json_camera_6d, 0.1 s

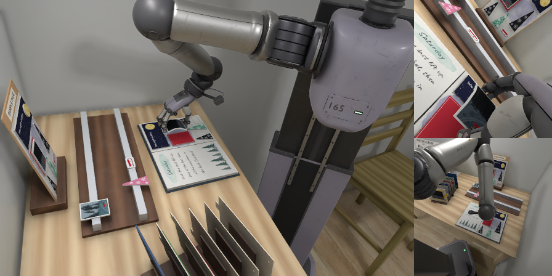R -95 -35 954, -12 78 61, -91 15 -37, 53, tips 12 7 104, 20 74 106, 5 73 104, -8 34 52. Base. Camera 623, 11 -79 -61
{"arm": {"position": [-0.095, -0.035, 0.954], "rotation": [0.386, 0.604, -0.697, -0.915, 0.154, -0.374], "gripper": 0.053, "thumb": [0.012, 0.007, 0.104], "index": [0.020, 0.074, 0.106], "middle": [0.005, 0.073, 0.104], "ring": [-0.008, 0.034, 0.052]}, "base": [0.000, 0.000, 0.000]}

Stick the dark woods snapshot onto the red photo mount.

{"arm": {"position": [-0.080, -0.023, 0.970], "rotation": [0.392, 0.601, -0.696, -0.913, 0.162, -0.374], "gripper": 0.051, "thumb": [0.012, 0.009, 0.104], "index": [0.020, 0.072, 0.106], "middle": [0.005, 0.072, 0.105], "ring": [-0.008, 0.034, 0.052]}, "base": [0.000, 0.000, 0.000]}
